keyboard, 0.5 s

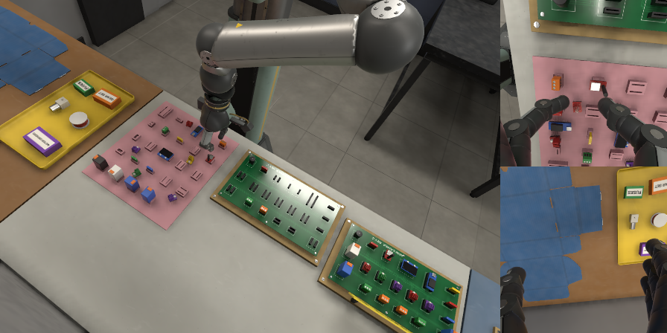R -621 395 742, 0 100 0, 82 0 -57, 126, tips 0 -75 145, 23 74 147, 0 74 147, -23 74 147. L -8 650 493, 1 100 2, -52 2 -86, 31, tips 0 25 145, 23 -101 131, 0 -23 146, -23 -103 129. Base. Camera 728, 11 84 54, 99 -13 0

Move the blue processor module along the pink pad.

R> a1 f1 w1 L> a56 f7 w74 k3 q1 j1
